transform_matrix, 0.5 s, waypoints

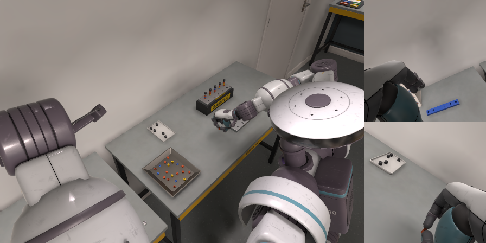R 509 -347 79, 9 -2 -100, 97 -24 10, 0, tips 24 45 133, 27 70 136, 9 55 81. L 502 515 674, 0 0 -100, -100 0 0, 119, tips 21 14 152, 30 -130 154, 6 -130 154. Base. Camera 100 610 1130, 41 -59 -70, -83 -56 -2
right matrix: 0.241 0.966 0.093 0.509 0.971 -0.240 -0.022 -0.347 0.001 0.095 -0.995 0.079; gripper: 0.000; thumb: 0.024 0.045 0.133; index: 0.027 0.070 0.136; middle: 0.009 0.055 0.081
left matrix: -0.001 -1.000 0.004 0.502 -1.000 0.001 -0.003 0.515 0.003 -0.004 -1.000 0.674; gripper: 0.119; thumb: 0.021 0.014 0.152; index: 0.030 -0.130 0.154; middle: 0.006 -0.130 0.154
base: 0.000 0.000 0.000

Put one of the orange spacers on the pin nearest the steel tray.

right matrix: 0.389 0.917 0.086 0.473 0.921 -0.386 -0.042 -0.484 -0.005 0.096 -0.995 0.084; thumb: 0.024 0.049 0.131; index: 0.028 0.067 0.134; middle: 0.009 0.054 0.082
left matrix: -0.001 -1.000 0.003 0.502 -1.000 0.001 0.000 0.515 0.000 -0.003 -1.000 0.675
